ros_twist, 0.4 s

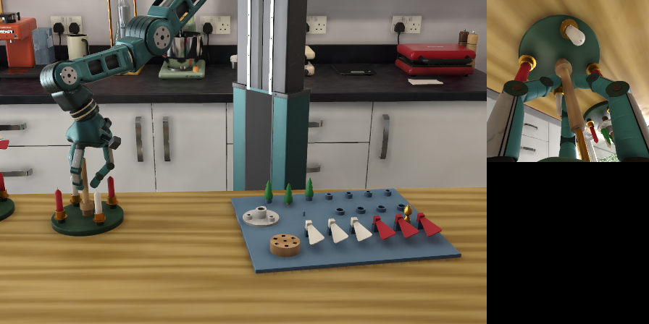R 588 64 97, 16 -8 -98, 88 -44 18, 24, tips 0 -20 153, 17 10 152, -17 10 152. Base. Camera 1216 1168 600, -68 -65 -35, -69 72 1

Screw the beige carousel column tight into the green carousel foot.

twist: {linear: {x: 0.001, y: 0.000, z: -0.001}, angular: {x: -0.01, y: 0.01, z: 2.02}}
gripper: {position: 0.024}
thumb: {thumb_x: 0.000, thumb_y: 0.000, thumb_z: 0.000}
index: {index_x: 0.000, index_y: 0.000, index_z: 0.000}
middle: {middle_x: 0.000, middle_y: 0.000, middle_z: 0.000}
cmd_vel: {linear: {x: 0.000, y: 0.000}, angular: {z: 0.000}}
